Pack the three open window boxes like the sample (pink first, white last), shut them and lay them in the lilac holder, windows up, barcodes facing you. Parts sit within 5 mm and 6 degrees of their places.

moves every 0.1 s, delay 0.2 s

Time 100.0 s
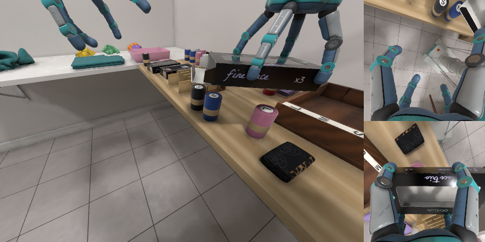C539 R540514307496600500433498574126t500427622i573500622m500572622r428500622e607442280 L462504316526597501597474496106t500598606i563500623m500479623r437500623e384448282

R501500500t501516504i475496506m503478505r519496505 B461496403
Rt501516504i475496506m503478505r519496505 B462495406
Rt501516504i475496506m503478505r519496505 B465492414
Rt501516504i475496506m503478505r520496505 B471490423
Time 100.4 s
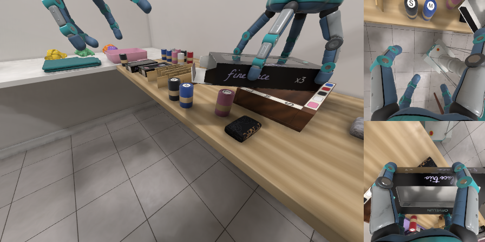C538 R540514307496600500433497574126t500427622i573500622m500572622r428500622e607442281 L462504316526597501596474495106t500598606i563500623m500479623r437500623e384448283

Rt501516504i475496506m503478505r519496505 B478489434
Rt501516504i475496506m503478505r519496505 B487488449
R499499501t501516504i475496506m503478505r519496505 B496487462
Rt501516504i475496506m503478505r519496505 L500499501 B500486475
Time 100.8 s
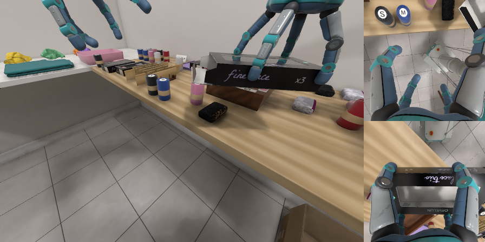C538 R540514307496600501433497574126t500428622i573500622m500572622r428500622e608442281 L462503316526597501596474495106t500598606i563500623m500479623r437500623e384448283

Rt501516504i475495506m503478505r519495505 B501485484
Rt501516504i475495506m503478505r519495505 B502485480
R500497498t501516505i475495506m503478506r519495505 B503484474
Rt501516505i475495506m503478506r519495505 B503482470
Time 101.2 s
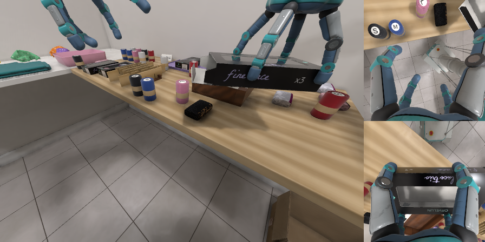C539 R540514307496600500433497574126t500428622i573500622m500572622r428500622e608442280 L461504316526597501596474495106t500598606i563500623m500479623r437500623e384448282

Rt501516505i475495506m503478506r519495505 B504481462
Rt501516504i475495506m503478505r519495505 B506480456
Rt501516504i476495506m503478505r519495505 B507478454
Rt501516504i476495506m503478505r519495505 B507476454
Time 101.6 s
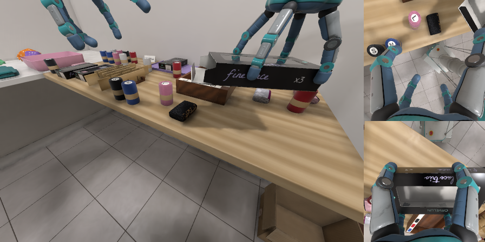C538 R540514307496600500433497574126t500427622i573500622m500572622r428500622e607442281 L462503316526597501596474495106t500598606i563500623m500479623r437500623e384448283

R500499499t501516504i475495506m503479505r519495505 L500499500 B507474452
Rt501516504i475495506m503479505r519495505 B507471450
Rt501516504i475495506m503479505r519495505 B508468446
Rt501516504i476495506m503479505r519495505 B508466443
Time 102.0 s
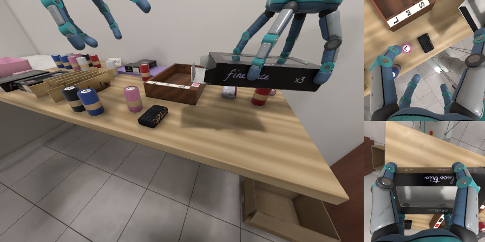C538 R540514307496600500433497574126t500428622i573500622m500572622r428500622e608442281 L462503316526597501596474495106t500598606i563500623m500479623r437500623e384448283

Rt501516504i476495506m503479505r519495505 B508464441
R501499500i476495506m503479506r519495505 B508461440
Ri476495506m503479506r519495505 L501499500 B508458440
Ri476495506m503479506r519495505 B508455441
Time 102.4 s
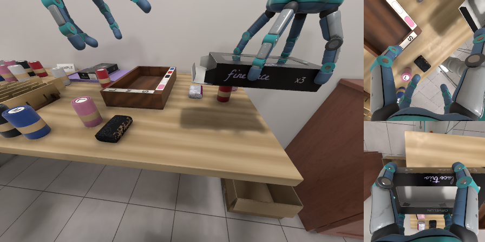C538 R540514307496600500433497574126t500428622i573500622m500572622r428500622e608442281 L462503316526597501596474495106t500598606i563500623m500479623r437500623e384448283

Ri476495506m503478506r519495505 B508452443
Rt501516504i476495506m503478505r519495505 B509449445
Rt501516504i476495506m503478505r519495505 B510446448
Rt501516504i476495506m503478505r519495505 B511444452
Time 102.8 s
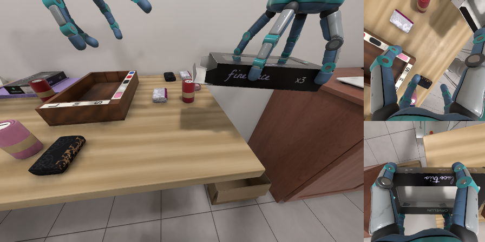C538 R540514307496600500433497574126t500428622i573500622m500573622r428500622e608442280 L462504316526597501596474495106t500598606i563500623m500479623r437500623e384448283

Rt501516505i476495506m503479506r518495505 L500499499 B513441457
Rt501516505i476495506m503479506r518495505 B515439461
Rt501517505i476495506m503479506r518495505 B514438465
Rt501517504i476495505m503479505r519495505 B513436471
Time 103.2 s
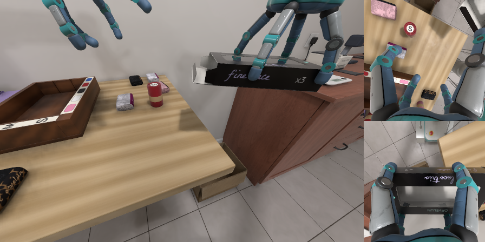C538 R540514307496600500433497574126t500428622i573500622m500572622r428500622e608442281 L462503316526597501596474495106t500598606i563500623m500479623r437500623e384448283

Rt501517504i476495505m503478505r519495505 B512434480
Rt501517504i476495505m503478505r519495505 B510433488
Rt501516504i476495505m503479505r519495505 B508432495
Rt501516504i476495505m503479505r519495505 B507431502
